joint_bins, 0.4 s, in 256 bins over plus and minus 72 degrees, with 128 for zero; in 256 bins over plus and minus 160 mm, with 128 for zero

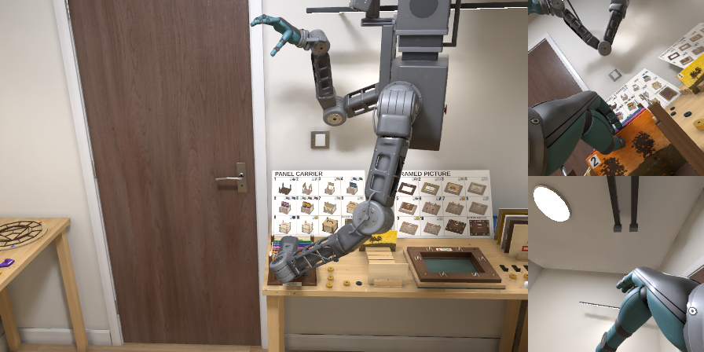R joints 61 7 -34 119 19 -56 50, 503 92 879, 53 77 -34, 48 6 88, 96, tips 15 -12 123, 21 106 124, 4 106 125, -13 107 122. L joints 1 23 -15 58 119 -76 -128, 387 167 114, 21 -70 -68, -8 68 -73, 14, tips 16 -32 125, 21 -61 126, 3 -60 125, -13 -59 121. Torso joints 699. Base. Camera -78 1636 992, 34 -87 -35, -94 -35 -3

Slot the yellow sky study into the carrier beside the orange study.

128 128 128 128 128 128 128 255 128 128 128 128 128 128 128 128 128 128 128 128 127 129 128 132 127 130 130 33 127 126 127 128 129 128 129 129 128 128 127 129 128 128 128 128
